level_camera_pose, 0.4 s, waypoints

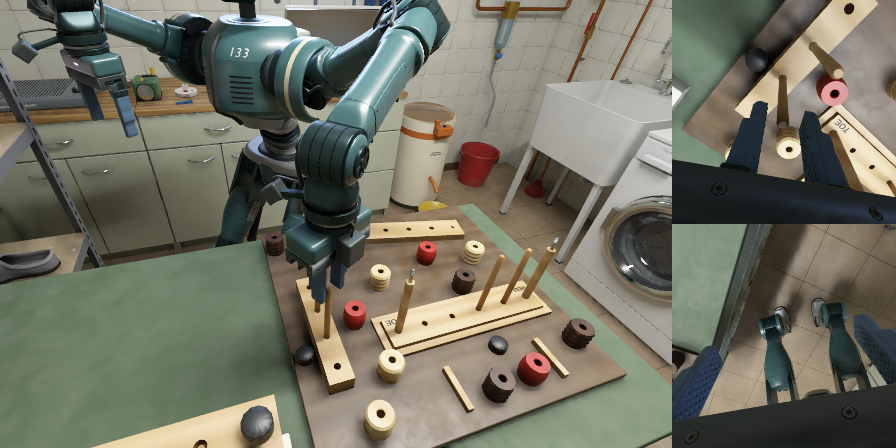R -413 276 650, 0 100 0, -81 0 58, 110. L 5 381 344, 0 100 1, 67 -1 74, 28. Base. Camera 544, 3 61 79, 100 -4 0
R397569412500600500419500558110 L501595336500600501567499574028 B500500500

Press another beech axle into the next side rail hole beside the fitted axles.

L502612336500600500567500574007
